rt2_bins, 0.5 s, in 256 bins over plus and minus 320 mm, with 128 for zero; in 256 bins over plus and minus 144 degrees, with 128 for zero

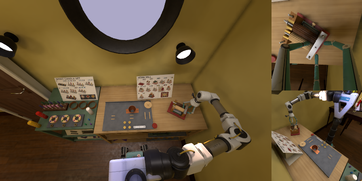R 456 -584 118, 4 7 -100, -55 -83 -8, 58, tips 0 -36 200, 31 18 199, -31 17 199. Base. Camera 44 -19 1185, 54 -4 -84, -8 -100 -1

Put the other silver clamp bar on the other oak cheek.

0 128 128 135 128 128 128 188 128 130 128 125 126 128 131 127 128 128 128 128
